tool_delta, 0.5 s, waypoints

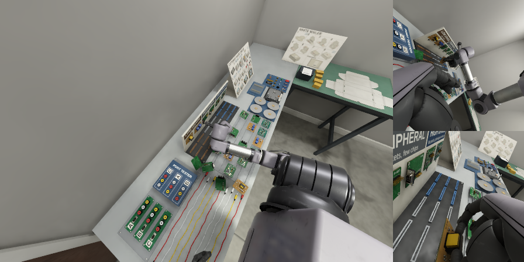R 147 717 461, -14 98 17, 68 -3 74, 11, tips 15 27 108, 22 63 110, 5 45 62, -12 43 56, -28 40 51. L 51 570 -165, 92 -22 32, 28 -19 -94, 96, tips 15 12 123, 26 -105 124, 5 -106 125, -16 -106 122, -40 -102 103. Base. Head -57 57. Camera 805, 0 84 54, 100 0 0

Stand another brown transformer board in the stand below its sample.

R537348516508568504489t501508498i499493497m500500500r500500500l500500500 L500500500500500500500t500500500 B500500500
